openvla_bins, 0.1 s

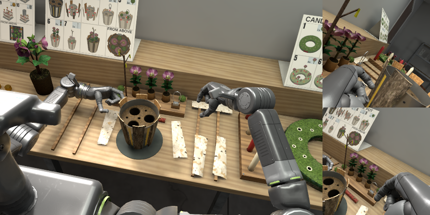R 129 -3 865, -43 53 73, -10 -83 55, 26, tips 15 18 124, 15 76 125, 6 43 74, -10 40 66, -21 39 60. L -188 -2 1095, 60 74 -30, -79 50 -34, 39, tips 15 -10 115, 15 -84 116, 7 -44 74, -10 -41 66, -22 -40 60. Base. Camera 1796, 6 -68 -73

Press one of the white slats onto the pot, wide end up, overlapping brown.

128 128 128 128 128 128 70 128 128 128 128 128 128 128 128 128 128 128 128 128 128 128 126 129 129 144 132 141 103 128 128 128 128 128 128 128 128 128 128 128 128 128 128 128 128 128 128
